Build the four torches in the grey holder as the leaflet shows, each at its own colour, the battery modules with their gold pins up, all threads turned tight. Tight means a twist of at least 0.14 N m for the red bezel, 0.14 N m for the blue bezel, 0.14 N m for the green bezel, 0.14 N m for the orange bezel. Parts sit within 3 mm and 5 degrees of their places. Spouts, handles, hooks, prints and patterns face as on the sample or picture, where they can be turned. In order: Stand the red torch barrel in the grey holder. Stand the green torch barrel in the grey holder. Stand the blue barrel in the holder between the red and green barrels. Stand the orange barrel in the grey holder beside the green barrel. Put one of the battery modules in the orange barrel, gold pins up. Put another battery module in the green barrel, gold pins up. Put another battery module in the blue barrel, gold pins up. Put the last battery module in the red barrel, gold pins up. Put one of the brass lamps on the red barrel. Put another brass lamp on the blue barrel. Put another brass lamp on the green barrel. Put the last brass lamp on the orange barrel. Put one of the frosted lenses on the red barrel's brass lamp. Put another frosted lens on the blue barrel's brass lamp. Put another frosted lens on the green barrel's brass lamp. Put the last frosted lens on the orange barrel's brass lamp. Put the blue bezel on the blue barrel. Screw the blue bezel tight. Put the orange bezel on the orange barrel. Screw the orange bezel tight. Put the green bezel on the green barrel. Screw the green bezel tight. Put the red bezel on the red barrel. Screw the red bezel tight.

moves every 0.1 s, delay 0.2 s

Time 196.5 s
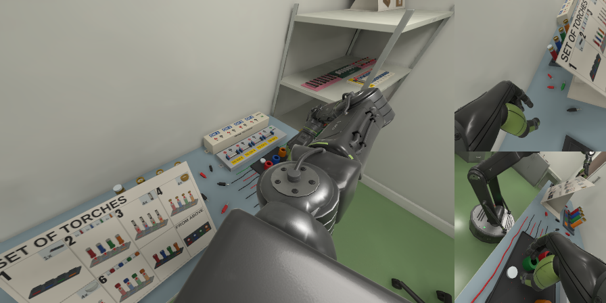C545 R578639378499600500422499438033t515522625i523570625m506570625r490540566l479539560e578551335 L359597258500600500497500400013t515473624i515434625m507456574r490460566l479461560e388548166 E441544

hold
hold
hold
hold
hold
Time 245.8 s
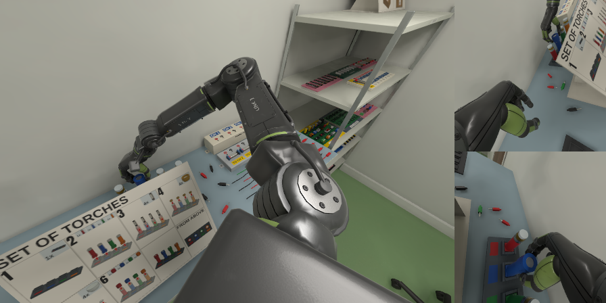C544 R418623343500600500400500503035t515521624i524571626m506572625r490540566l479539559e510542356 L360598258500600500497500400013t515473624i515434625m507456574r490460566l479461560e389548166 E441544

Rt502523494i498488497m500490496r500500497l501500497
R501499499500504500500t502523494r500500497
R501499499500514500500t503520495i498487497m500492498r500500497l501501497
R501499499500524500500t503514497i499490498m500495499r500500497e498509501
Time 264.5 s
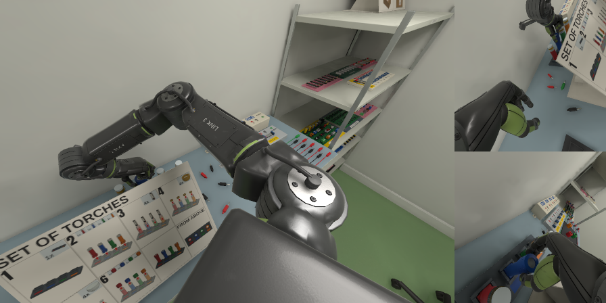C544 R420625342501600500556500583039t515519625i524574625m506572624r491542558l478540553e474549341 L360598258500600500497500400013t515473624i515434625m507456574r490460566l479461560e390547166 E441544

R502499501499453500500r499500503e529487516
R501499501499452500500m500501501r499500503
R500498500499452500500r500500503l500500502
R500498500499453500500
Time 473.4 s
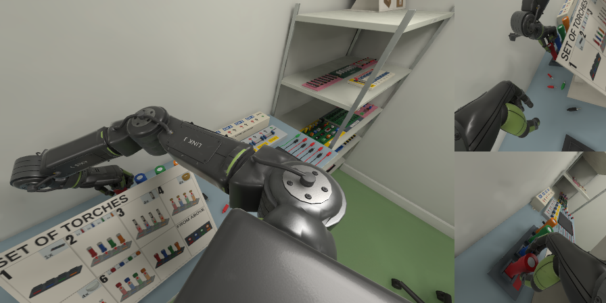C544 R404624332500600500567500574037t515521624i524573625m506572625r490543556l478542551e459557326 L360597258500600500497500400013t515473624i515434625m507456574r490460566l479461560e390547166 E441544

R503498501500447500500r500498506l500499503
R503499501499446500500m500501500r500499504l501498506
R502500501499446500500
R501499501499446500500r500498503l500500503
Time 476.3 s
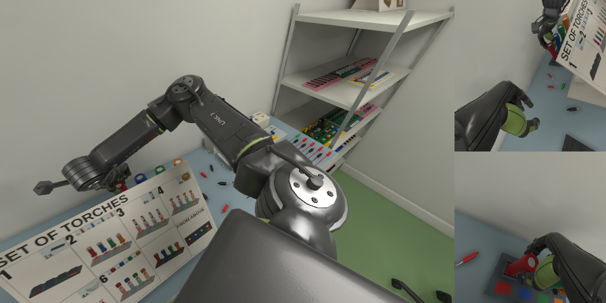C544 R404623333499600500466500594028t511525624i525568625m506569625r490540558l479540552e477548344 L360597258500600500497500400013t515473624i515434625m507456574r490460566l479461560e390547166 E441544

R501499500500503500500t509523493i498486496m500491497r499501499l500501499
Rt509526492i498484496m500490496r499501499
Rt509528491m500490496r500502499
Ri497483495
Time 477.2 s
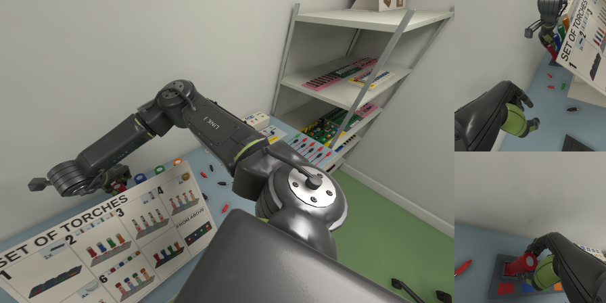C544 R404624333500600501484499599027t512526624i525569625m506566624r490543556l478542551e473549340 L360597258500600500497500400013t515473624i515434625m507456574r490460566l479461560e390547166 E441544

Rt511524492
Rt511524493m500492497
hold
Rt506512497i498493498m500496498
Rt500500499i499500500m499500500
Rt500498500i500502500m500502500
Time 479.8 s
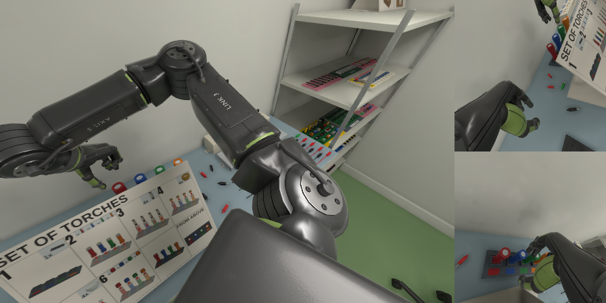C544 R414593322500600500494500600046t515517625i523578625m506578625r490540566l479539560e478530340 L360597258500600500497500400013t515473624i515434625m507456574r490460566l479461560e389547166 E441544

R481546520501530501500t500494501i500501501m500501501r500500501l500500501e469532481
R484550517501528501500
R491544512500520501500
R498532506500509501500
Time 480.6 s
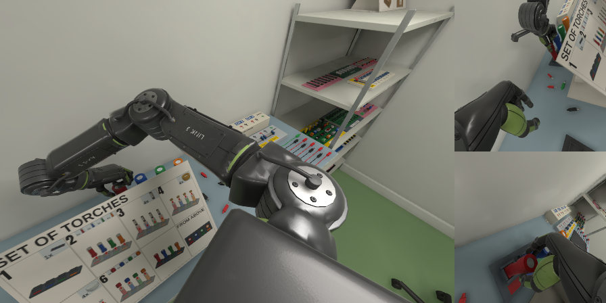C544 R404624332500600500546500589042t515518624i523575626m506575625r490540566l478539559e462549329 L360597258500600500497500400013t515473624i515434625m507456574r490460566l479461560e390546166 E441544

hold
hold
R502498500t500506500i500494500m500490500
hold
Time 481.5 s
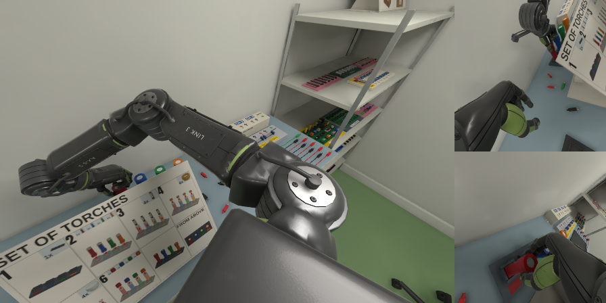C544 R404624332500600500546500589032t515522625i523570626m506569625r490540566l478539559e462549329 L360597258500600500497500400013t515473624i515434625m507456574r490460566l479461560e390547166 E441544

R501499500500512500500t502526491i499486496m500488495r500500497l501500497
R501499500500517500500r500500497
R502499500500520500500t505528491i498485496m499486495l500500498
R502499500500518500500t508530490m499485494r500500497l500500498
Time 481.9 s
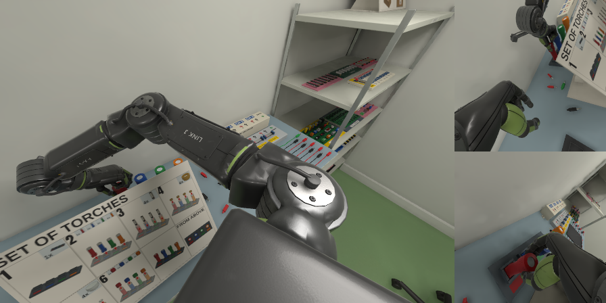C544 R404624332500600500557500582028t513525624i524569625m507568625r490540562l479539556e461550328 L360597258500600500497500400013t515473624i515434625m507456574r490460566l479461560e390547166 E441544

R502499500500514501500t510531489i497485495l500500498
R502499500501508501500t512528490i497486496m499486494r500501497l500501498
R502499500500503500500t512526491i497487496m499487495l500501498
Rt513525492i497488496
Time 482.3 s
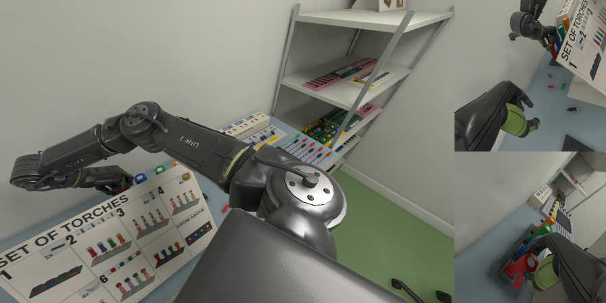C544 R405624332500600500575500567027t509525624i525568625m506568625r490540559l479540553e458554324 L360597258500600500497500400013t515473624i515434625m507456574r490460566l479461560e390547166 E441544

Rr499501499l500501499
Rt510519495i498491498m500491497
Rt503506499i499496500m500497499r501500500
Rt499499500i500501500m500501500r501499501l500499501
Rt499497500i500503500m500503500
Rt500496500i500505500m500505500
Rt503490500i500510500m500511500r499499502l501499503
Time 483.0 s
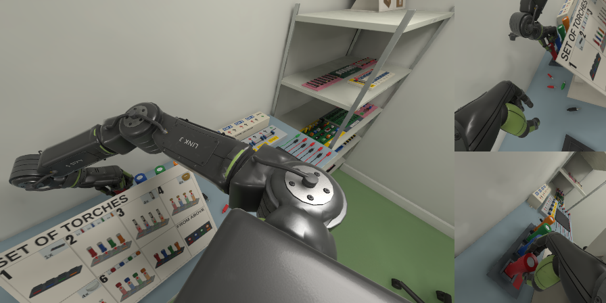C544 R404624332500600500575500566030t510524624i524569626m506568625r491541557l478541552e458554324 L360597258500600500497500400013t515473624i515434625m507456574r490460566l479461560e390547166 E441544

R502497500t504491500i500507500m500509500r499501505l501499504
R502489500t504495500i499504500m500505500r499500505l500500502
R502481500r500499503l500500502
R503481500500495500500r500500502l500500502
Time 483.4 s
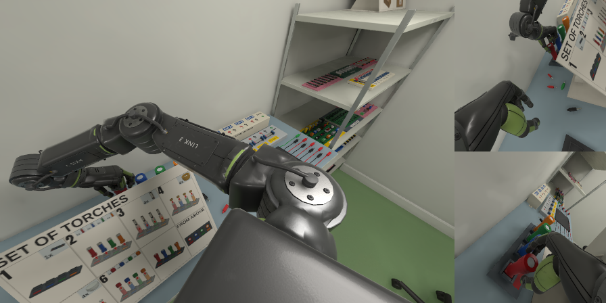C544 R404624332500600500575500566048t512515624i525579625m506578625r490540560l479539555e458554324 L360597258500600500497500400013t515473624i515434625m507456574r490460566l479461560e390547166 E441544

R504484499500489500500t501501501r500500502
R507485497500481500500r500500502l500500502
R510483495500475500500r500500502
R514474490500476500500l501500502e517469513
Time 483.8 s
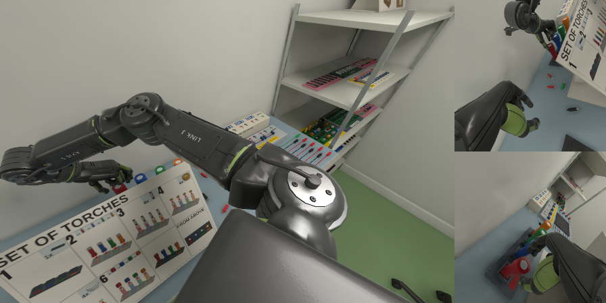C544 R405616332500600500570500572050t515514624i524579625m506579625r490540564l478539557e460549326 L360597258500600500497500400013t515473624i515434625m507456574r490460566l479461560e390547166 E441544

R517465486500483500500e516462507
R518462484500498500500e510464498
R516465484499511499500e502466487
R510472488499522499500e496475482
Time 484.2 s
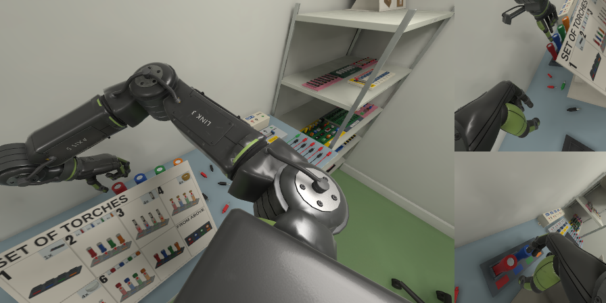C544 R410605328500600501543499590049t515515625i524579625m506579625r490540566l479539559e467535332 L360597258500600500497500400013t515473624i515434625m507456574r490460566l479461560e390547166 E441544

R506479492500527500500e492490485
R504487495500522500500
R503493497500515500500
R502497499
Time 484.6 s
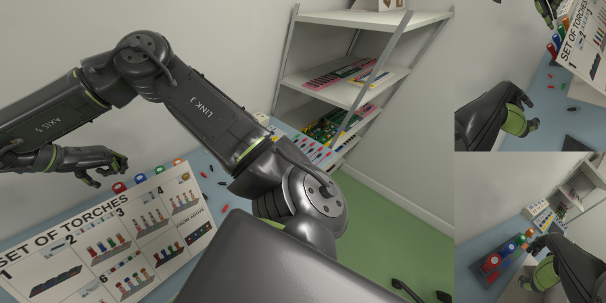C544 R414593322500600500566500575049t515515625i524579625m506579625r490540566l479539560e467524327 L360597258500600500497500400013t515473624i515434625m507456574r490460566l479461560e390547167 E441544

R502498500500502500500
hold
hold
hold
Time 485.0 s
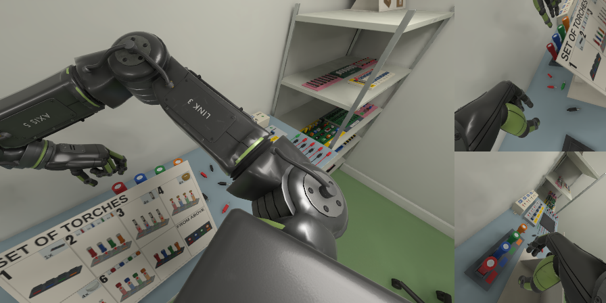C544 R415591321500600500576500565049t515515625i524579625m506579625r490540566l479539560e466525325 L360597258500600500497500400013t515473624i515434625m507456574r490460566l479461560e390547166 E441544

hold
hold
hold
hold
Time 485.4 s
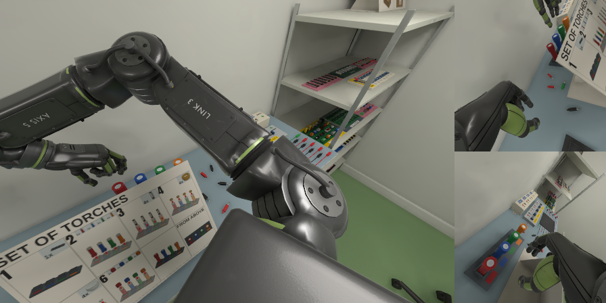C544 R415591321500600500576500565049t515515625i524579625m506579625r490540566l479539560e466525325 L360597258500600500497500400013t515473624i515434625m507456574r490460566l479461560e390547166 E441544

hold
hold
hold
hold
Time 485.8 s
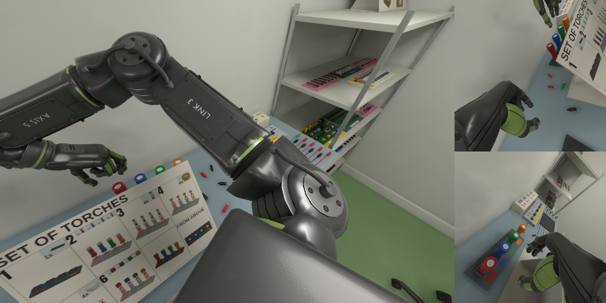C544 R415591321500600500576500565049t515515625i524579625m506579625r490540566l479539560e466525325 L360597258500600500497500400013t515473624i515434625m507456574r490460566l479461560e390547166 E441544

done
